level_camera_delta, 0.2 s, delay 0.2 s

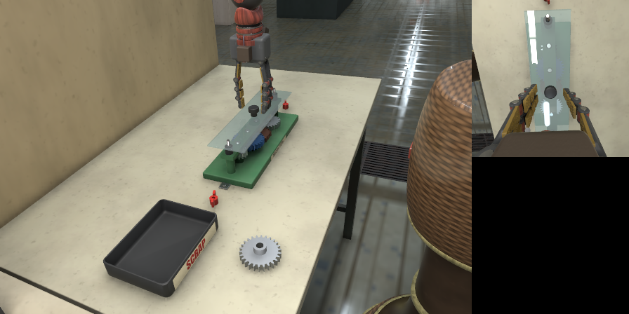R 13 430 915, 0 100 0, -91 0 42, 59. Base. Camera 571, -4 55 83, 100 8 0

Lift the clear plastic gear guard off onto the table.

R500510499501500500500 B500500500
